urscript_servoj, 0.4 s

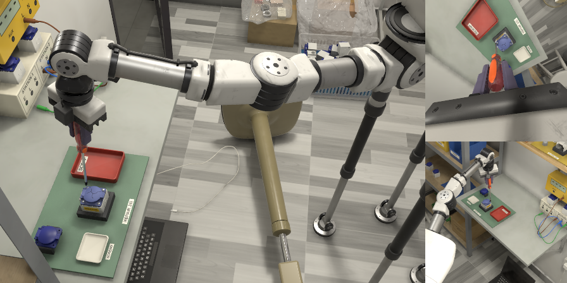R joints -14 102 82 32 -89 -97 -56, 960 -32 261, 14 -3 -99, -60 80 -11, 22. Torso joints 679. Base. Camera 883 662 1066, -18 -59 -79, -96 29 0
servoj([-0.2506, 1.7845, 1.4281, 0.5621, -1.5503, -1.6888, -0.9697])
rq_move(203)
set_torso([0.679])
set_base([0.000, 0.000, 0.0000])

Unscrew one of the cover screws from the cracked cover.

servoj([-0.2391, 1.7839, 1.4230, 0.5418, -1.5445, -1.6967, -0.0576])
rq_move(255)
set_base([0.000, 0.000, 0.0001])
